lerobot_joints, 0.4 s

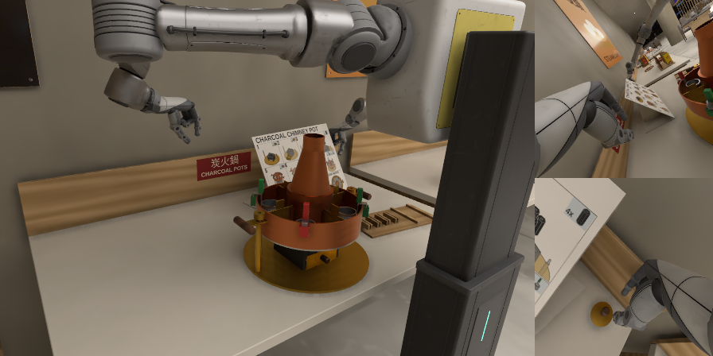R joints 56 59 -89 55 -56 20 149, 728 -404 127, -1 1 -100, 96 29 -1, 20, tips 14 25 134, 17 76 136, 7 47 80, -11 44 72. L joints 40 87 -51 100 153 -51 -84, 544 359 321, 11 -41 -91, -23 88 -42, 10, tips 15 -32 135, 17 -69 135, 7 -47 80, -11 -44 71. Torso joints 860. Base. Camera -441 784 577, 77 -54 -34, -57 -82 3
{"right_j1.pos": 55.9, "right_j2.pos": 58.6, "right_j3.pos": -89.1, "right_j4.pos": 55.2, "right_j5.pos": -56.3, "right_j6.pos": 20.0, "right_j7.pos": 149.0, "right_grip.pos": 20, "right_thumb_x.pos": 14.3, "right_thumb_y.pos": 24.9, "right_thumb_z.pos": 134.3, "right_index_x.pos": 16.6, "right_index_y.pos": 76.2, "right_index_z.pos": 135.6, "right_middle_x.pos": 6.6, "right_middle_y.pos": 46.8, "right_middle_z.pos": 80.3, "right_ring_x.pos": -10.9, "right_ring_y.pos": 43.5, "right_ring_z.pos": 71.6, "left_j1.pos": 40.0, "left_j2.pos": 86.8, "left_j3.pos": -50.7, "left_j4.pos": 99.7, "left_j5.pos": 153.1, "left_j6.pos": -51.3, "left_j7.pos": -84.1, "left_grip.pos": 9, "left_thumb_x.pos": 15.5, "left_thumb_y.pos": -32.0, "left_thumb_z.pos": 134.6, "left_index_x.pos": 16.7, "left_index_y.pos": -69.0, "left_index_z.pos": 135.2, "left_middle_x.pos": 6.7, "left_middle_y.pos": -46.7, "left_middle_z.pos": 80.0, "left_ring_x.pos": -11.0, "left_ring_y.pos": -43.7, "left_ring_z.pos": 71.4, "t1.pos": 859.7, "forward.pos": 0.0, "left.pos": 0.0, "turn_left.pos": 0.0}

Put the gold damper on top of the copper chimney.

{"right_j1.pos": 53.5, "right_j2.pos": 55.0, "right_j3.pos": -88.4, "right_j4.pos": 50.8, "right_j5.pos": -55.4, "right_j6.pos": 18.0, "right_j7.pos": 147.5, "right_grip.pos": 20, "right_thumb_x.pos": 14.5, "right_thumb_y.pos": 24.4, "right_thumb_z.pos": 133.8, "right_index_x.pos": 15.8, "right_index_y.pos": 76.3, "right_index_z.pos": 135.3, "right_middle_x.pos": 6.5, "right_middle_y.pos": 47.6, "right_middle_z.pos": 79.9, "right_ring_x.pos": -10.9, "right_ring_y.pos": 43.5, "right_ring_z.pos": 71.7, "left_j1.pos": 40.0, "left_j2.pos": 86.8, "left_j3.pos": -50.6, "left_j4.pos": 99.7, "left_j5.pos": 153.2, "left_j6.pos": -51.4, "left_j7.pos": -84.2, "left_grip.pos": 9, "left_thumb_x.pos": 15.6, "left_thumb_y.pos": -32.1, "left_thumb_z.pos": 134.6, "left_index_x.pos": 16.6, "left_index_y.pos": -68.7, "left_index_z.pos": 135.2, "left_middle_x.pos": 6.6, "left_middle_y.pos": -46.8, "left_middle_z.pos": 80.2, "left_ring_x.pos": -11.0, "left_ring_y.pos": -43.7, "left_ring_z.pos": 71.5, "t1.pos": 859.8, "forward.pos": 0.0, "left.pos": 0.1, "turn_left.pos": 0.0}
